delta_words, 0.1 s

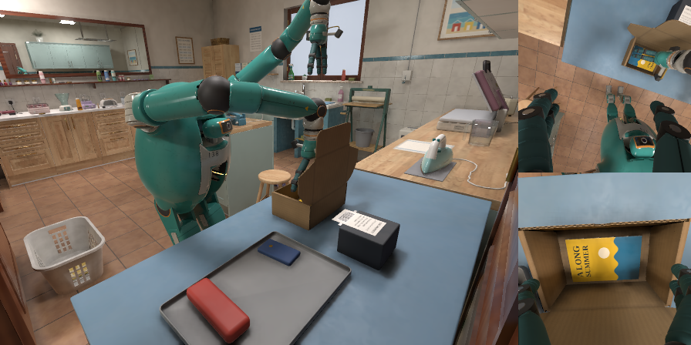R 164 345 794, 0 100 0, 69 0 72, 126, tips 0 -95 132, 12 93 134, -12 94 134. L 211 0 1032, 0 100 0, -47 0 -88, 126, tips 0 75 145, 12 -74 147, -12 -74 147. Base. Camera 447, -1 36 93, 100 2 0

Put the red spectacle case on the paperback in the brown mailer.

R left 3 up 6 near 4t500508507i500491507m500492506 L right 0 B500500500
